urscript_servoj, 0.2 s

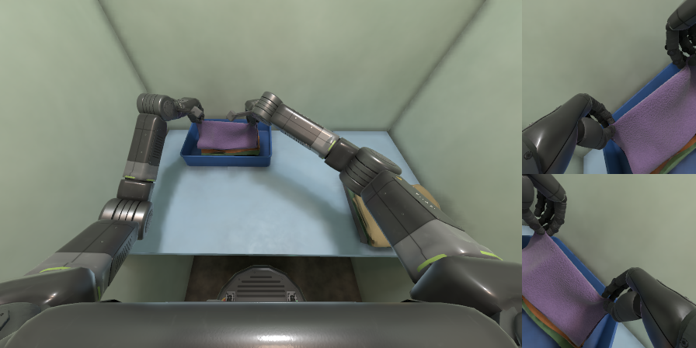R joints 68 8 -66 69 25 -58 45, 663 39 152, 28 8 -96, 92 26 29, 0, tips 13 44 123, 23 58 126, 4 59 126, -13 50 122, -28 53 109. L joints 45 20 -13 81 27 -67 0, 666 245 158, 28 -5 -96, -94 17 -28, 0, tips 16 -45 122, 20 -59 125, 4 -59 126, -12 -53 122, -27 -55 109. Torso joints 311. Base. Head 0 52. Camera 82 1 593, 59 0 -81, 0 -100 0
servoj([1.1925, 0.1350, -1.1447, 1.1967, 0.4381, -1.0054, 0.7869]) # right
rq_move(255) # right
set_thumb([0.013, 0.044, 0.123]) # right
set_index([0.023, 0.058, 0.126]) # right
set_middle([0.004, 0.059, 0.126]) # right
set_ring([-0.013, 0.050, 0.122]) # right
set_little([-0.028, 0.053, 0.109]) # right
servoj([0.7894, 0.3446, -0.2327, 1.4168, 0.4709, -1.1624, 0.0060]) # left
rq_move(255) # left
set_thumb([0.016, -0.045, 0.122]) # left
set_index([0.020, -0.059, 0.125]) # left
set_middle([0.004, -0.059, 0.126]) # left
set_ring([-0.012, -0.053, 0.122]) # left
set_little([-0.027, -0.055, 0.109]) # left
set_torso([0.311])
set_base([0.000, 0.000, 0.0000])
set_head([0.0000, 0.9059])

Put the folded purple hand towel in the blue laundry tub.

servoj([1.2024, 0.1009, -1.1410, 1.0890, 0.4634, -0.9469, 0.7423]) # right
rq_move(254) # right
set_thumb([0.019, 0.072, 0.108]) # right
set_index([0.020, 0.038, 0.117]) # right
set_middle([0.005, 0.047, 0.121]) # right
servoj([0.8266, 0.3236, -0.2461, 1.3166, 0.4682, -1.1136, -0.0221]) # left
set_thumb([0.019, -0.068, 0.109]) # left
set_index([0.020, -0.041, 0.118]) # left
set_middle([0.004, -0.049, 0.121]) # left
set_base([0.000, 0.000, -0.0001])
